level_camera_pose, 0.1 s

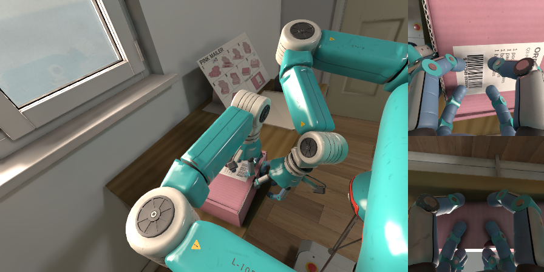R 86 497 358, -46 84 27, -87 -38 -30, 42, tips 0 -27 123, 28 0 123, 0 28 123, -28 0 123. L 26 451 396, -14 99 9, -96 -11 -26, 42, tips 0 28 123, 26 0 122, 0 -27 123, -28 0 123. Base. Camera 1273, -13 61 78, 98 20 0
R521624340454584527413462470042t500500500i500500500m500500500r500500500 L507613349486599509404489474042t500500500i500500500m500500500r500500500 B500500500

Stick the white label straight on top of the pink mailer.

R524620340455585527412463470081t500482500i518500500m500523499r473500499 L506610349487599508404489474088t500518500i536500499m500468500r482500500
